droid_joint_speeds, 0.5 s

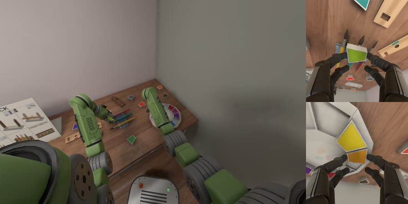R joints -31 35 14 56 123 114 109, 640 41 43, 34 -19 -92, 48 88 0, 45, tips 18 -31 147, 18 31 147, -18 28 147, -18 -28 147. L joints 33 -15 60 78 142 146 -24, 473 360 91, 31 -19 -93, 52 85 0, 43, tips 18 29 147, 18 -30 147, -18 -27 146, -18 28 146. Torso joints 645. Base. Camera 111 12 709, 66 8 -75, 12 -99 0

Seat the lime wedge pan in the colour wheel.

[0.02, -0.35, 0.35, 0.35, -0.11, 0.34, -0.63, 0.52, 0.000, -0.016, 0.000, 0.000, 0.012, 0.000, 0.000, 0.017, 0.000, 0.000, -0.017, 0.000, -0.48, -0.04, 0.15, -0.14, -0.23, 0.13, -0.19, 0.78, 0.000, 0.000, 0.000, 0.000, 0.000, 0.000, 0.000, 0.000, 0.000, 0.000, 0.000, 0.000, 0.000, 0.000, 0.000, 0.000]
